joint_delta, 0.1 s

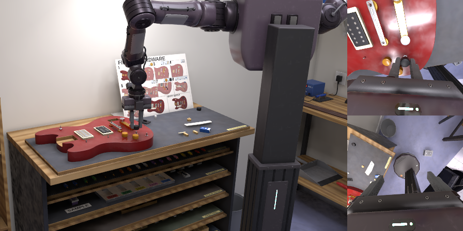R joints 157 53 -120 140 -77 44 -157, 305 -191 439, 0 1 -100, -51 -86 0, 110. L joints 76 114 -121 117 -48 -13 -86, 177 480 98, 0 -1 -100, 15 -99 1, 23. Torso joints 915. Base. Camera -1466 696 714, 92 -21 -32, -20 -98 5

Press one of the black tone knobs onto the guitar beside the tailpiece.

L499497496499505499501477
